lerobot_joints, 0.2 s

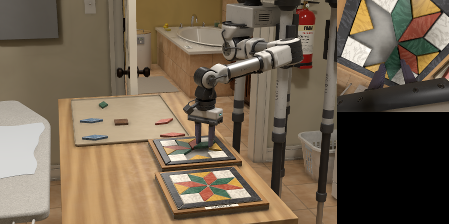R joints -94 98 99 96 83 81 -33, 608 385 39, 0 0 -100, 53 -85 0, 37. Torso joints 652. Base. Camera 1436 1832 655, -41 -86 -29, -90 43 0
{"j1.pos": -93.6, "j2.pos": 97.9, "j3.pos": 98.7, "j4.pos": 96.0, "j5.pos": 82.7, "j6.pos": 80.7, "j7.pos": -32.9, "grip.pos": 34, "t1.pos": 652.0, "forward.pos": 0.0, "left.pos": 0.0, "turn_left.pos": 0.0}

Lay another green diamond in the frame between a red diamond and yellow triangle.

{"j1.pos": -93.6, "j2.pos": 97.8, "j3.pos": 98.9, "j4.pos": 96.1, "j5.pos": 82.9, "j6.pos": 80.6, "j7.pos": -33.0, "grip.pos": 28, "t1.pos": 652.1, "forward.pos": 0.0, "left.pos": 0.0, "turn_left.pos": 0.0}
